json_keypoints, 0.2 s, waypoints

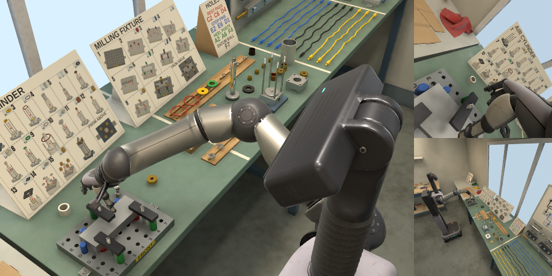R 640 -47 950, 1 -6 -100, 100 -2 1, 61, tips 13 -11 103, 13 89 104, 5 37 63, -9 34 56. Base. Camera -36 446 1819, 44 -62 -65, -82 -57 -1
{"arm": {"points": [638.7, -39.8, 1069.5, 599.3, -45.9, 949.3, 680.0, -47.4, 950.1], "thumb": [12.6, -10.5, 103.0], "index": [13.2, 88.9, 103.9], "middle": [5.1, 36.7, 63.2], "ring": [-8.7, 33.9, 55.7]}, "base": [0.0, 0.0, 0.000]}

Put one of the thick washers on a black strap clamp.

{"arm": {"points": [636.6, -52.2, 1070.6, 602.4, -55.3, 950.5, 672.1, -56.7, 950.9], "thumb": [12.6, 0.0, 102.0], "index": [12.2, 80.4, 102.9], "middle": [5.0, 36.7, 62.7], "ring": [-8.6, 33.9, 55.8]}, "base": [-0.1, 0.1, 0.000]}
